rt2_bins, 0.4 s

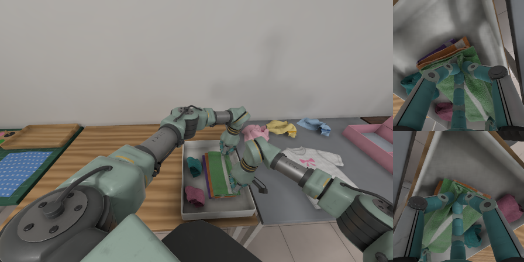R 462 129 848, -11 13 -98, -67 73 18, 2, tips 0 -17 145, 6 2 145, -4 0 146. L 613 263 847, -12 13 -98, 66 -73 -17, 2, tips 0 15 146, 4 -2 147, -6 -2 146. Base. Head 37 39. Camera 96 54 1441, 61 47 -63, 61 -80 0

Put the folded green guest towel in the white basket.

0 132 123 130 120 123 128 212 128 111 135 155 143 141 98 146 142 132 123 130 121 122 128 211 128 147 135 158 110 141 100 111 141 128 128 128 128 128
